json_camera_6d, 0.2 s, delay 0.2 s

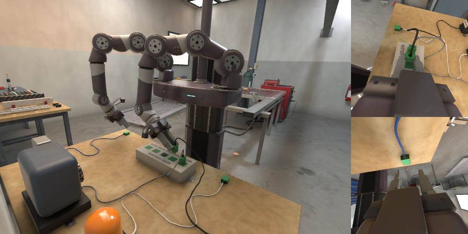R -319 46 1040, 34 62 71, -80 -21 57, 48. L -12 122 705, 62 72 -32, -64 22 -74, 25. Base. Camera 436, 3 -95 -30
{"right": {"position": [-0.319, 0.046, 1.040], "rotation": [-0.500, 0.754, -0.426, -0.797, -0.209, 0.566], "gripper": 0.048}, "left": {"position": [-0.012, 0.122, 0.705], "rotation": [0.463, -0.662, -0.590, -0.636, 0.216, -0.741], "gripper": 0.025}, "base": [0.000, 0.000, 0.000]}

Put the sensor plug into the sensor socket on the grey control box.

{"right": {"position": [-0.319, 0.046, 1.040], "rotation": [-0.500, 0.754, -0.426, -0.797, -0.209, 0.566], "gripper": 0.048}, "left": {"position": [-0.019, 0.135, 0.705], "rotation": [0.463, -0.662, -0.589, -0.636, 0.216, -0.741], "gripper": 0.000}, "base": [0.000, 0.000, 0.000]}
